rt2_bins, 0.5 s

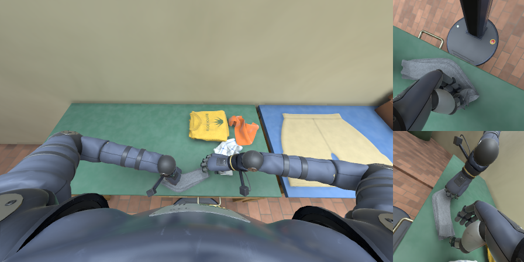R 288 -55 902, 2 13 -99, 14 98 14, 35, tips 15 22 125, 21 71 125, 4 71 125, -13 73 122, -28 74 109. L 267 171 835, 26 59 -77, 31 70 64, 0, tips 17 -45 122, 21 -59 125, 4 -56 124, -12 -54 122, -28 -56 110. Base. Head 3 58. Camera 119 4 1528, 53 3 -85, 5 -100 0

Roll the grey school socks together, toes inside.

0 128 128 128 128 128 128 162 128 128 128 128 128 128 128 128 128 128 128 128 128 128 128 125 121 127 87 147 126 217 126 149 135 128 116 131 128 121 130 128 121 128 128 121 128 128 128 128 128 128
